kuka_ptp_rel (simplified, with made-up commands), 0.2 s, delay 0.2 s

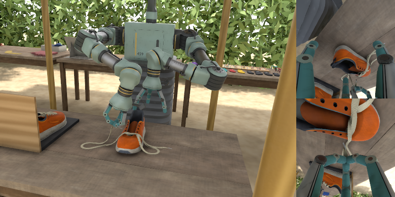R joints 91 7 -113 75 124 -102 115, 535 -76 96, -4 -29 -96, 96 -26 4, 0, tips 0 -6 134, 5 5 135, -6 5 134. L joints 66 24 -76 129 117 -129 38, 357 51 128, 6 -7 -100, 31 95 -5, 142, tips 0 82 147, 72 -41 147, -71 -41 147. Torso joints 391. Base. Camera 1448 172 535, -94 -11 -32, -13 99 5

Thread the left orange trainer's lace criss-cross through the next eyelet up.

R: PTP_REL {A1 -0.15, A2 -3.60, A3 -2.61, A4 -6.25, A5 6.30, A6 -4.01, A7 3.43}
